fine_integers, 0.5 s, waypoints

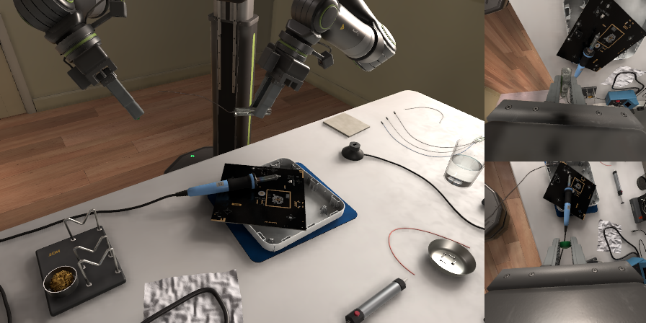R 633 149 942, -13 57 -81, 67 65 35, 19. L 476 327 913, 35 -33 -88, 74 67 4, 15. Camera 1068 539 1253, -74 -30 -60, -40 92 3
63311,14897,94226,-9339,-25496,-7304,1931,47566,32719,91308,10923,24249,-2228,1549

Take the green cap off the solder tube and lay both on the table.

62509,14900,84440,-15833,-21181,-7166,1381,44549,50915,86097,3578,26929,-704,1020
